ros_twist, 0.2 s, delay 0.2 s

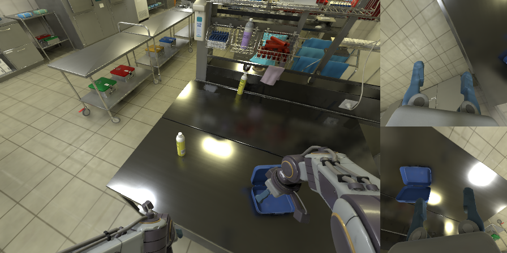R 300 -330 399, 0 0 -100, 0 100 0, 72. L 310 23 333, 0 0 -100, 0 -100 0, 72. Base. Camera 234 -27 912, 62 -23 -75, -35 -94 0

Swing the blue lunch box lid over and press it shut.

right_twist: {linear: {x: 0.000, y: 0.000, z: 0.000}, angular: {x: 0.00, y: 0.00, z: 0.00}}
right_gripper: {position: 0.072}
left_twist: {linear: {x: 0.000, y: 0.000, z: 0.000}, angular: {x: 0.00, y: 0.00, z: 0.00}}
left_gripper: {position: 0.072}
cmd_vel: {linear: {x: 0.000, y: -0.009}, angular: {z: 0.08}}
